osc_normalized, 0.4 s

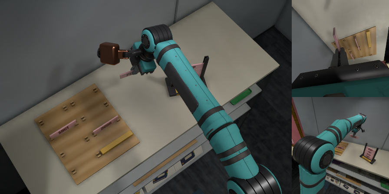R 812 -164 1043, 26 20 -94, -90 40 -17, 4. Camera 281 356 2244, 31 -35 -89, -72 -70 2

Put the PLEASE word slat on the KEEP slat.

[-0.253, -0.502, 0.106, 0.062, 0.049, -0.117, 1.00]
